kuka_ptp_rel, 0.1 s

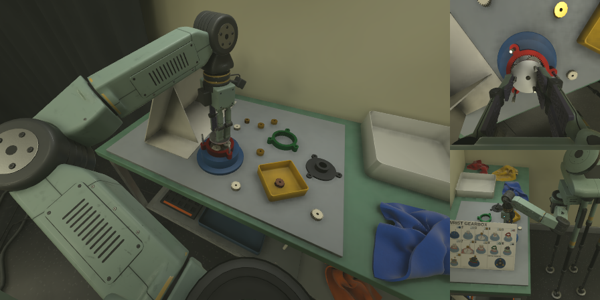R joints -80 108 68 106 66 105 5, 624 173 128, 0 0 -100, -61 -79 0, 39. Torso joints 577. Base. Head 18 45. Camera 233 25 459, 67 22 -71, 31 -95 0

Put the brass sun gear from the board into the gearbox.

PTP_REL {A1 -0.02, A2 -0.09, A3 0.08, A4 0.12, A5 0.09, A6 -0.09, A7 -0.03}
GRIP(30.5)
